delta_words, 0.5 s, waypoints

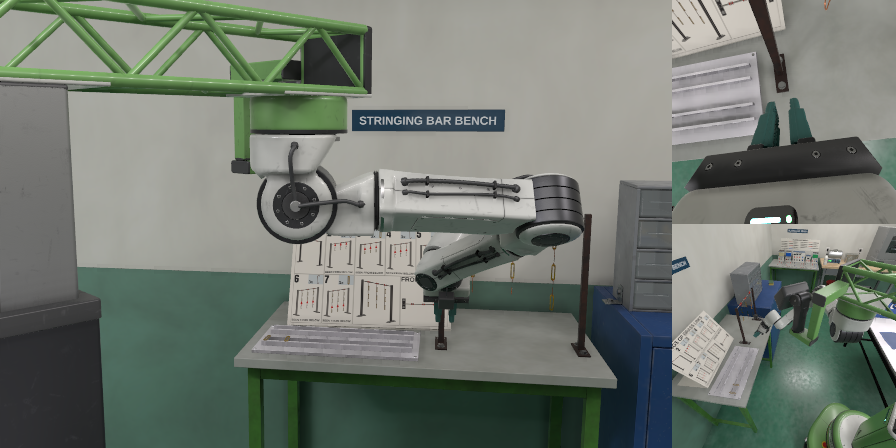R 242 415 1457, 9 79 61, 99 -1 -13, 18. Base. Camera 1337, 0 14 99, 100 0 0

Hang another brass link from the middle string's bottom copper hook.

R left 173 down 6 away 26 tipnear 34 ccw 1 tipleft 4 B500500500
